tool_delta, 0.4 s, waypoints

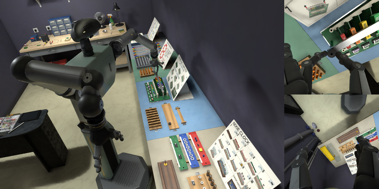R -211 603 474, 0 100 0, 34 0 94, 126, tips 0 -75 145, 23 74 147, 0 74 147, -23 74 147. L 10 1059 1799, 1 100 0, -49 0 -87, 21, tips 0 20 145, 23 -102 129, 0 -19 147, -23 -100 132. Base. Camera 1188, -8 59 80, 99 13 0

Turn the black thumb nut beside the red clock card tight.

R500500500 L501500502499500560482t500479490i500507506m500531484r500507506 B500500500
